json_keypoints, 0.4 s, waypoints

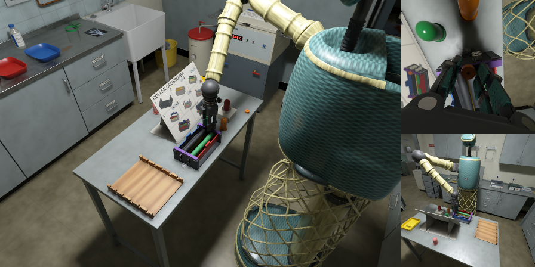R 549 -69 109, 0 0 -100, -79 61 0, 35. Base. Camera 134 951 1105, 30 -65 -70, -91 -42 0
{"arm": {"points": [548.8, -69.4, 228.9, 570.5, -85.9, 108.8, 526.8, -52.3, 108.9]}, "base": [0.0, 0.0, 0.000]}

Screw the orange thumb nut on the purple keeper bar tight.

{"arm": {"points": [549.0, -70.3, 228.6, 571.7, -85.3, 108.5, 525.9, -54.5, 108.7]}}
